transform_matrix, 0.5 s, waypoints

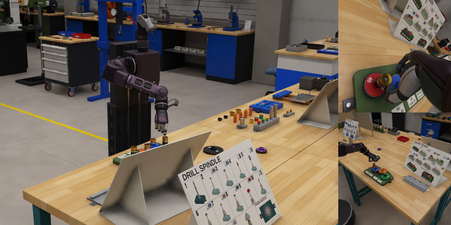R 594 -218 961, 0 0 -100, 86 -52 0, 23, tips 13 15 91, 14 64 91, 5 36 62, -8 33 54, -18 33 48. Base. Camera 2224 -1353 1671, -78 56 -29, 58 82 2
matrix: 0.517 0.856 0.002 0.594 0.856 -0.517 -0.002 -0.218 -0.001 0.003 -1.000 0.961; gripper: 0.023; thumb: 0.013 0.015 0.091; index: 0.014 0.064 0.091; middle: 0.005 0.036 0.062; ring: -0.008 0.033 0.054; little: -0.018 0.033 0.048
base: 0.000 0.000 0.000

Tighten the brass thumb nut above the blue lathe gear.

matrix: 0.163 0.987 0.001 0.588 0.987 -0.163 -0.001 -0.250 -0.001 0.001 -1.000 0.972; ring: -0.008 0.033 0.055; little: -0.018 0.033 0.049
